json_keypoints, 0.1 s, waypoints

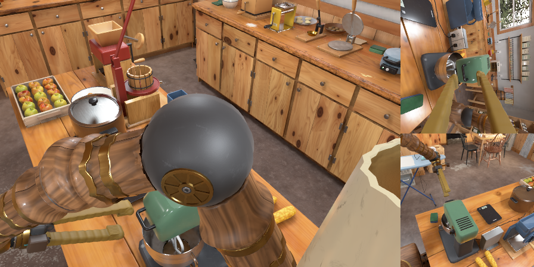R 518 246 1131, -5 -89 -45, -3 -45 89, 64. Camera -11 344 1817, 65 -43 -62, -56 -83 0
{"arm": {"points": [523.5, 352.6, 1184.8, 519.0, 264.5, 1093.3, 516.7, 226.8, 1168.0]}}

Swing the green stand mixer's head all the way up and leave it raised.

{"arm": {"points": [524.3, 342.0, 1171.8, 519.2, 249.3, 1090.5, 517.8, 222.5, 1141.7]}}
